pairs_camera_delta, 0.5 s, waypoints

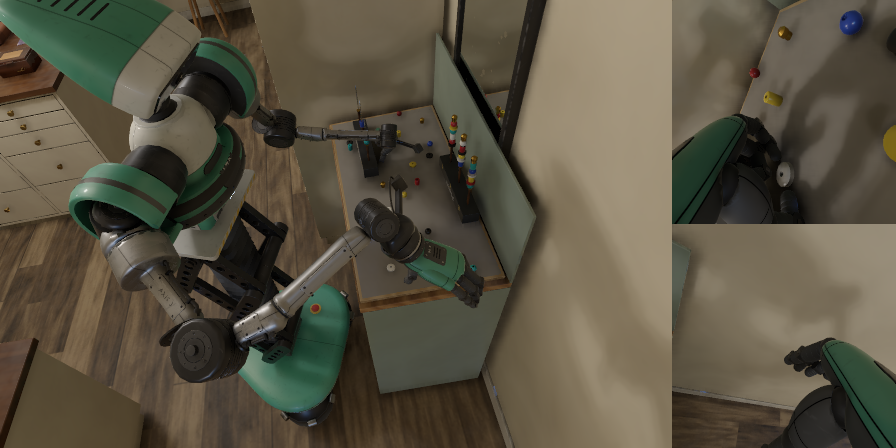R 193 109 783, 14 60 78, 96 10 -25, 96, tips 15 -12 123, 21 106 124, 4 106 125, -13 107 122, -28 104 102. L 170 -250 1508, -17 49 86, -29 81 -52, 20, tips 17 -23 106, 17 -72 107, 6 -44 75, -10 -40 66, -22 -39 59. Base. Camera 1865, -14 -60 -78

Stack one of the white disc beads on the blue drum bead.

R: position x=+0 y=+0 z=+0 rotation rx=-0.2 ry=+0.1 rz=+0.0 | L: position x=+0 y=+1 z=+2 rotation rx=+0.0 ry=+0.1 rz=+0.1 grip=-7 thumb thumb_x=+0 thumb_y=-4 thumb_z=+0 index index_x=+0 index_y=+5 index_z=+1 middle middle_x=+0 middle_y=+0 middle_z=+0 ring ring_x=+0 ring_y=+0 ring_z=+0 little little_x=+0 little_y=+0 little_z=+0 | base forward=+0 left=+0 turn_left=+0.0
